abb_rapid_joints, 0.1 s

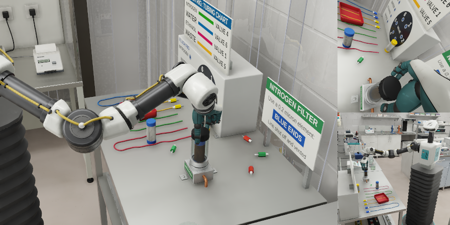R joints 29 58 75 74 -81 -38, 481 -557 164, -1 0 -100, 90 44 -1, 67, tips 16 6 125, 24 88 126, 6 86 126, -10 42 58, -22 41 53. Torso joints 447. Base. Camera -371 -1217 865, 63 59 -51, 68 -73 0
MoveAbsJ [29.2,57.5,74.6,74.3,-81.2,-37.7], vmax, fine, tool0;
g_MoveTo 66.5;
Set_thumb [16.5,5.6,124.6];
Set_index [23.6,87.8,125.8];
Set_middle [5.9,86.4,125.7];
Set_ring [-10.0,41.8,58.2];
Set_little [-22.1,40.7,52.8];
Set_torso [446.6];
Set_base [0.0,0.0,0.0];

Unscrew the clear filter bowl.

MoveAbsJ [18.5,61.3,85.9,66.9,-70.1,-10.6], vmax, fine, tool0;
g_MoveTo 65.3;
Set_thumb [15.9,6.1,124.5];
Set_index [23.6,86.3,125.8];
Set_middle [5.9,87.2,125.5];
Set_ring [-10.0,41.8,62.2];
Set_little [-21.1,39.7,55.8];
Set_base [-0.1,0.2,0.0];
